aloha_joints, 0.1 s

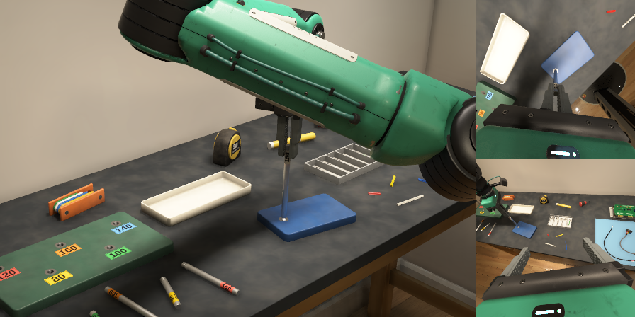R joints 71 31 -44 125 -109 86 26, 523 -29 323, 45 61 -65, 82 -58 2, 110. L joints -38 116 33 118 -76 73 12, 482 384 153, 0 0 -100, -48 -87 0, 8. Torso joints 567. Camera -741 662 698, 90 -14 -41, -14 -99 3
[-0.659, 2.025, 0.568, 2.065, -1.320, 1.278, 0.218, 0.08, 1.244, 0.546, -0.767, 2.189, -1.910, 1.497, 0.458, 1.00, 0.567]

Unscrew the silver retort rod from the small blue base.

[-0.626, 2.046, 0.524, 2.066, -1.303, 1.255, 0.708, 0.00, 1.242, 0.547, -0.768, 2.191, -1.912, 1.496, 0.458, 1.00, 0.568]
